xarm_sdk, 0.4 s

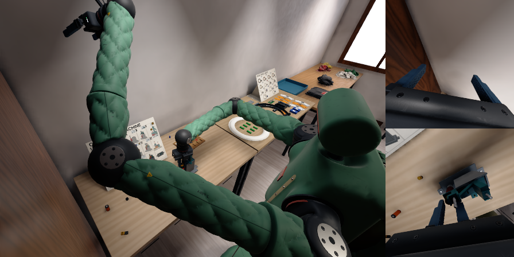R 647 -86 120, 0 0 -100, -57 -82 0, 24. L 1008 76 789, 87 18 -47, 7 -97 -24, 110. Base. Camera 297 570 950, 33 -73 -60, -89 -46 6
right.set_servo_cartesian([646.8, -85.9, 119.8, 179.9, 0.0, -34.9])
right.set_gripper_position(185)
left.set_servo_cartesian([1008.1, 75.5, 788.6, -153.0, -58.5, -19.3])
left.set_gripper_position(850)
base.move(0.0, 0.0, 0.0)

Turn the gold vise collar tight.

right.set_servo_cartesian([650.2, -83.6, 119.7, 180.2, -0.2, -69.7])
right.set_gripper_position(115)
left.set_servo_cartesian([1007.7, 75.6, 788.9, -153.1, -58.5, -19.2])
base.move(0.0, 0.1, 0.0)
